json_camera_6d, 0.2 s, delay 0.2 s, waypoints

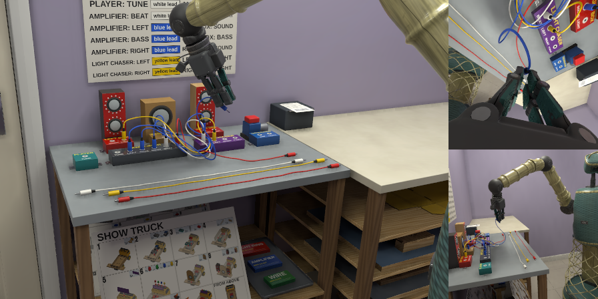R -1 -142 1298, 41 81 42, 37 -57 73, 11. Base. Camera 503, 3 -94 -34
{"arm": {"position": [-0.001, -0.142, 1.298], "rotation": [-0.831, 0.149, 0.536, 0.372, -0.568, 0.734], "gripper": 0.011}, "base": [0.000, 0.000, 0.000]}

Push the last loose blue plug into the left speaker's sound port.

{"arm": {"position": [-0.089, -0.147, 1.311], "rotation": [-0.788, -0.140, 0.599, 0.578, -0.502, 0.644], "gripper": 0.000}, "base": [0.000, 0.000, 0.000]}
